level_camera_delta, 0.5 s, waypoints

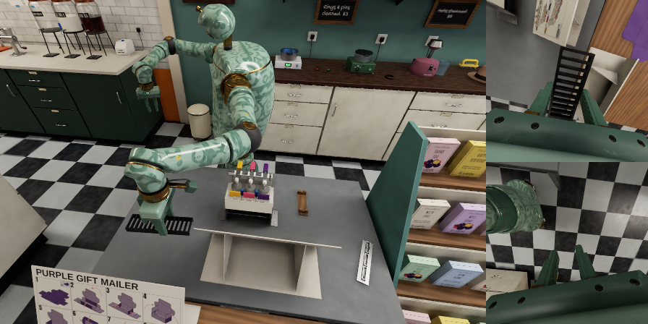R -492 623 1160, 1 100 0, -98 1 -20, 30. L -206 543 371, -1 100 1, -7 0 -100, 47. Base. Camera 858, 0 66 76, 100 -1 0

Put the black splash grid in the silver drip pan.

R500500501500500500500 L500499501500500500495 B461406616
